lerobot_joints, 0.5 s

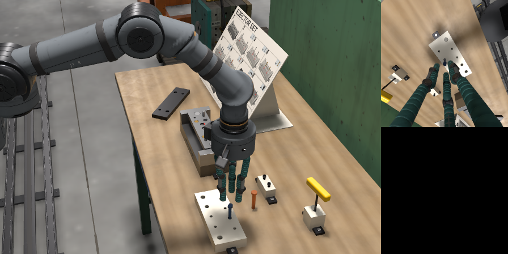R joints 28 -17 66 69 -13 52 -124, 653 -162 112, -1 1 -100, -99 -15 0, 28. Torso joints 939. Base. Camera 336 -1077 966, 19 80 -56, 97 -25 -2
{"j1.pos": 28.4, "j2.pos": -17.4, "j3.pos": 66.3, "j4.pos": 69.2, "j5.pos": -13.2, "j6.pos": 52.3, "j7.pos": -123.9, "grip.pos": 22, "t1.pos": 938.5, "forward.pos": 0.0, "left.pos": 0.0, "turn_left.pos": 0.0}

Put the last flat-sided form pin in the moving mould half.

{"j1.pos": 28.2, "j2.pos": -17.3, "j3.pos": 68.0, "j4.pos": 68.8, "j5.pos": -13.2, "j6.pos": 50.6, "j7.pos": -123.0, "grip.pos": 22, "t1.pos": 938.6, "forward.pos": 0.0, "left.pos": 0.1, "turn_left.pos": 0.0}
